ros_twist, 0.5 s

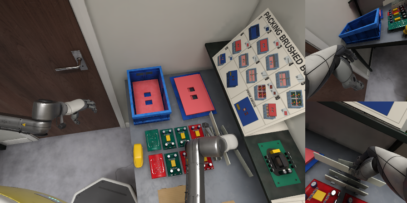R 532 -554 890, 25 3 -97, 39 -92 7, 0, tips 17 43 134, 26 57 136, 6 57 135, -11 45 64. L 478 122 900, -3 -5 -100, -88 47 0, 81, tips 11 -3 134, 25 -99 135, 7 -100 135, -12 -100 131. Base. Camera 187 -297 1766, 47 12 -88, 25 -97 0

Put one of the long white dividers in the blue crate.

right_twist: {linear: {x: 0.076, y: 0.207, z: 0.081}, angular: {x: -0.03, y: 0.00, z: 0.01}}
right_gripper: {position: 0.000}
right_thumb: {thumb_x: 0.000, thumb_y: 0.000, thumb_z: 0.000}
right_index: {index_x: 0.000, index_y: 0.000, index_z: 0.000}
right_middle: {middle_x: 0.000, middle_y: 0.000, middle_z: 0.000}
right_ring: {ring_x: 0.000, ring_y: 0.002, ring_z: -0.006}
left_twist: {linear: {x: 0.001, y: 0.001, z: 0.000}, angular: {x: 0.00, y: 0.00, z: 0.00}}
left_gripper: {position: 0.081}
left_thumb: {thumb_x: 0.000, thumb_y: 0.000, thumb_z: 0.000}
left_index: {index_x: 0.000, index_y: 0.000, index_z: 0.000}
left_middle: {middle_x: 0.000, middle_y: 0.000, middle_z: 0.000}
left_ring: {ring_x: 0.000, ring_y: 0.000, ring_z: 0.000}
cmd_vel: {linear: {x: 0.000, y: 0.000}, angular: {z: 0.000}}
